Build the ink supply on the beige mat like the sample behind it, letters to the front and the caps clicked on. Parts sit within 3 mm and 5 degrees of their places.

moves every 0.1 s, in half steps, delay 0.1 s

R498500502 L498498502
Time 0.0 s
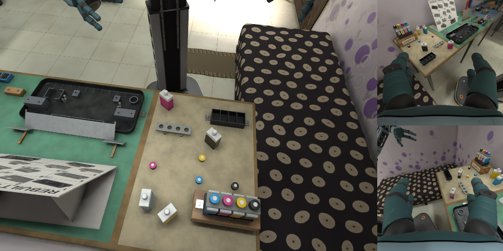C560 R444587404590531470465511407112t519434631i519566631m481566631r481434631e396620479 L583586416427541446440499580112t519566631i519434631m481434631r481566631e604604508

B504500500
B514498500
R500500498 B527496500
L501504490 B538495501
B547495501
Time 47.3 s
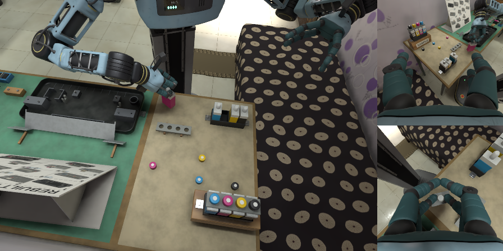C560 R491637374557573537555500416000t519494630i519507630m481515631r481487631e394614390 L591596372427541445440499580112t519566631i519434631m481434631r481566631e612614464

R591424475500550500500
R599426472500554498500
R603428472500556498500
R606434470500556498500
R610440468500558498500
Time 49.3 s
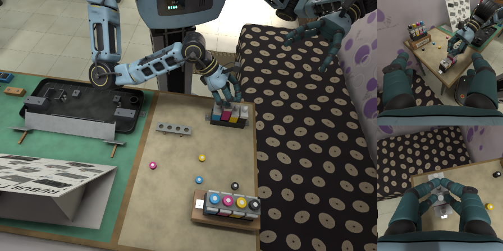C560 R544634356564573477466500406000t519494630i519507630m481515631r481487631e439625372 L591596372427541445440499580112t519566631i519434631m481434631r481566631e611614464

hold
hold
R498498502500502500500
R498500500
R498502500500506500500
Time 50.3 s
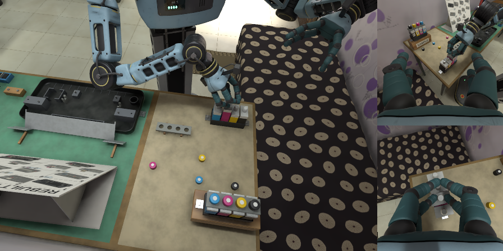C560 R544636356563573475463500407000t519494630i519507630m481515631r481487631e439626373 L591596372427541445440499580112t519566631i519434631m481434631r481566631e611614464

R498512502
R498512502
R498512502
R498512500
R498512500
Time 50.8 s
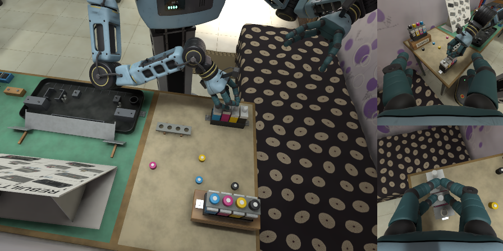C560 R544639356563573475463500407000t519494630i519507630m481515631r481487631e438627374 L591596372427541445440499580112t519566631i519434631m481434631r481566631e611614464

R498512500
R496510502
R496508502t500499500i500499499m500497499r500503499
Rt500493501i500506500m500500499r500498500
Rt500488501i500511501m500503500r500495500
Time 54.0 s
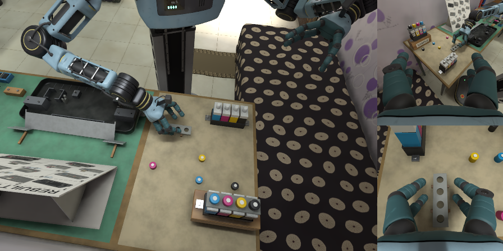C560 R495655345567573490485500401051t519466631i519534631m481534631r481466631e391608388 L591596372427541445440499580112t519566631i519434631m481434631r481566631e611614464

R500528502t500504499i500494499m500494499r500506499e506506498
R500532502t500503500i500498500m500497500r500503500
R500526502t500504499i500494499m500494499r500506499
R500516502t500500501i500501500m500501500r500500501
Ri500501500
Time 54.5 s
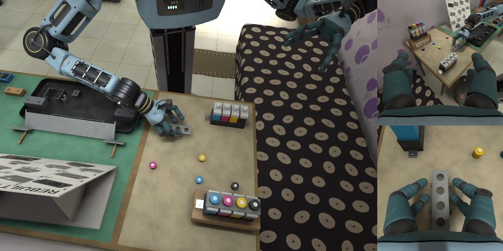C560 R496661345568573490485500401043t519470630i519529631m481529631r481471630e392610388 L591596372427541445440499580112t519566631i519434631m481434631r481566631e611614464

hold
Rt500505500i500495500m500496500r500505500
Ri500495501
Rt500506499i500495500r500506499
Rt500506500i500495500m500496500r500505500
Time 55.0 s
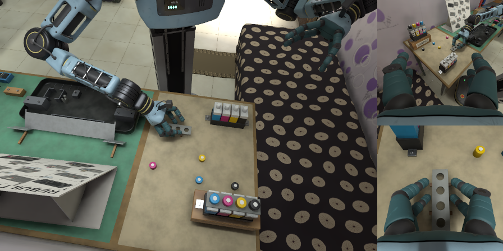C560 R496661345567573490485500401037t519473631i519527631m481527631r481473631e392610388 L591596372427541445440499580112t519566631i519434631m481434631r481566631e611614464

Ri500495500m500496500r500504500
Rm500496500
Rt500501499i500497499r500504499
Rt500504498i500493497m500492498r500509497
Rt500501500i500499500m500496500r500503500
Rt500499501i500501501m500495500
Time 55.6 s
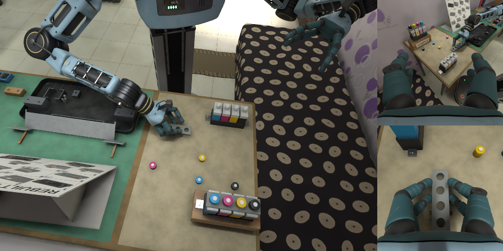C560 R496661345567573490485500401025t519479630i519520630m481525631r481476631e392610388 L591596372427541445440499580112t519566631i519434631m481434631r481566631e611614464

Rr500503500
Rm500494500
Ri500501500m500494499r500505499
Rm500494499r500506499
Rm500493499
Rr500507499
Rm500493498
Rm500492498r500508498
hold
Rr500509498
R500500502m500491497
Rr500510497
hold
Rm500490497r500511497
R500490500
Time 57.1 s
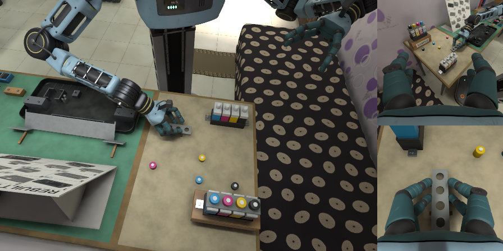C560 R496661345567573490485500401027t519478631i519521631m481524631r481476632e392610388 L591596372427541445440499580112t519566631i519434631m481434631r481566631e611614464

R500472502m500489497r500511497
R510446503r500512497
R528420506m500488497
R553408513m500488496r500512496
R575410518m500487496r500513496
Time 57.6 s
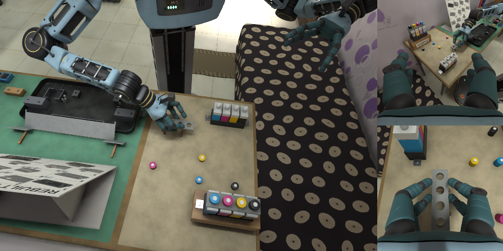C560 R499651346567573490485500401027t519478631i519521631m481524631r481476632e393609386 L591596372427541445440499580112t519566631i519434631m481434631r481566631e611614464

R591420523
R604432524
R612444528m500486496r500514496
R618456529
R620468529
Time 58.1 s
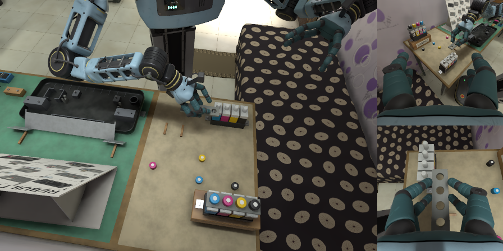C560 R521635350567573490485500401027t519478631i519522631m481524631r481476631e410617375 L591596372427542445440499580112t519566631i519434631m481434631r481566631e612614464

R620480529m500485496r500515496
R606496528e605510478
R585512523m500484495r500516495
R555524515
R527528509
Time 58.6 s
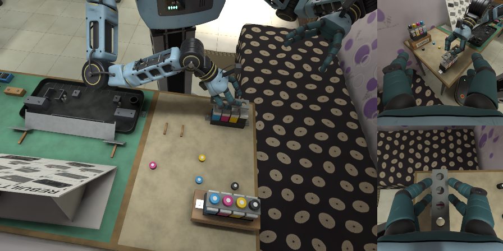C560 R546634356567574490485500401027t519478631i519522631m481524631r481477631e438622368 L591597372427541445440499580112t519566631i519434631m481434631r481566631e612614464

R508522504m500483495
Rr500517495
hold
Rm500482495r500518494
hold
Rm500482494
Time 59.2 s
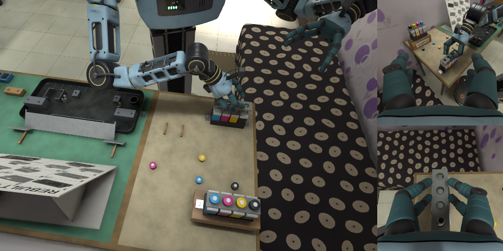C560 R548637356567573490485500401027t519478631i519522631m481523631r481477631e439623369 L591596372427541445440499580112t519566631i519434631m481434631r481566631e612614464

Rr500519494
Rm500481494
R496498500
hold
Rm500480493r500520493
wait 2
R496500502r500521493
R496502500m500479493
R496506500
R496508500m500479492r500522492
R496510502
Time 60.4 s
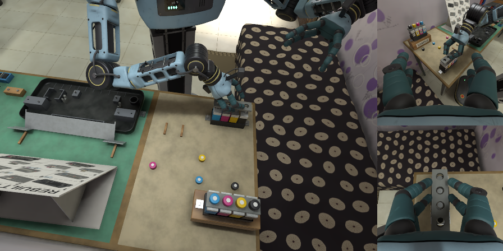C560 R547638356567573490485500401027t519478631i519522631m481523632r481477631e438623369 L591596372427541445440499580112t519566631i519434631m481434631r481566631e612614464

R498512502m500478492
R498512500r500523492
R498512500
R496512502m500478492
R496512502r500524491
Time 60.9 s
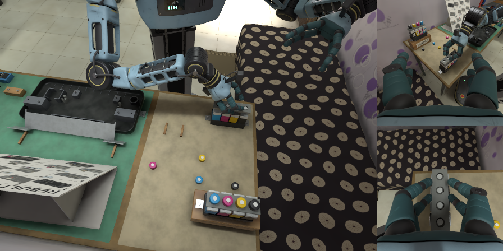C560 R547641356567573490485500401027t519478631i519522631m481523631r481477631e438624370 L591596372427541445440499580112t519566631i519434631m481434631r481566631e612614464

R498510502t500490500i500511500m500488494r500513494
Rm500490495r500511495
Ri500509500m500491495r500510495
Rm500492496r500508496
Rm500493497r500506497
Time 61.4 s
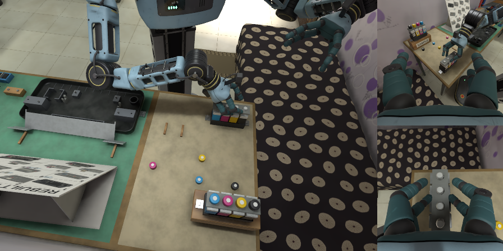C560 R547643356567573490485500401045t519469631i519531631m481524630r481477630e437624371 L591596372427541445440499580112t519566631i519434631m481434631r481566631e612614464

Rm500495498r500505498
Rm500496499r500504499
Rm500498500r500502500
Rm500499500r500501500
Rm500500501r500499500
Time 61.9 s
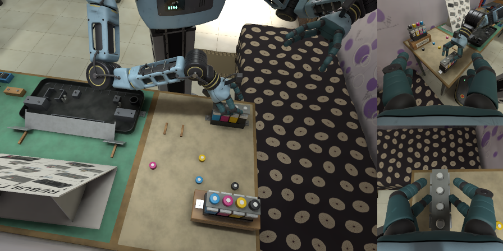C560 R547643356567573490485500401047t519468631i519532631m481525629r481475630e437624371 L591596372427541445440499580112t519566631i519434631m481434631r481566631e612614464

Rm500501501r500498500
Rm500502501r500497501
Rm500504501r500496501
Rm500505501r500495501
Rt500498500i500502500m500507501r500493501
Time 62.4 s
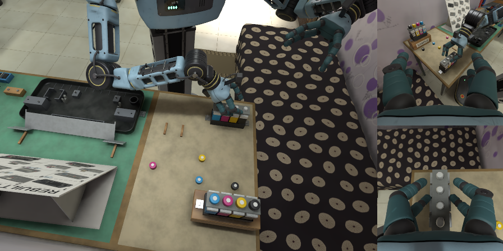C560 R547643356567573490485500401047t519468631i519532631m481528631r481472630e437624371 L591596372427541445440499580112t519566631i519434631m481434631r481566631e612614464

hold
Rt500498500
hold
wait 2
R496480500500502500500
R494464494500504500500
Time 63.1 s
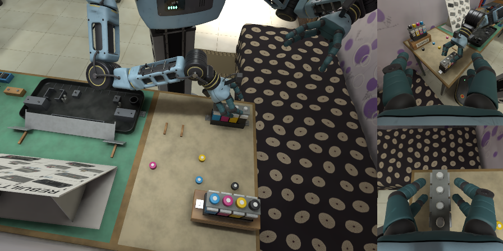C560 R547642356567573490485500401051t519466631i519533631m481534632r481466631e437624371 L591596372427541445440499580112t519566631i519434631m481434631r481566631e612614464

R485454475500514498500
R473458451500526498500t500505500i500495500m500495500r500505500
R462474430500542496500
R455490414498554496500t500505500i500495500m500495500r500505500
R451506409498560496500t500502500i500498500e482504509
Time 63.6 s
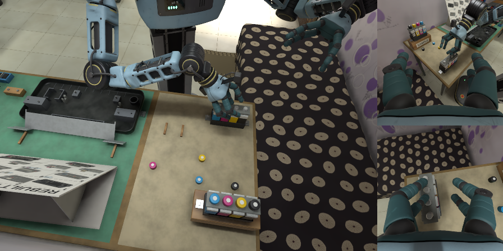C560 R542635344564572474463500407042t519471631i519529631m481530632r481470631e435623370 L591596372427541445440499580112t519566631i519434631m481434631r481566631e612614464

R449516407496562496500t500505499i500492499m500492498r500508499e487506511
R449522409496562496500t500503499i500497499m500496499r500503499e493510512
R451528409496564496500t500501500i500499500m500499500r500501500e503514512
R451532411496564496500
R451534411494564498500
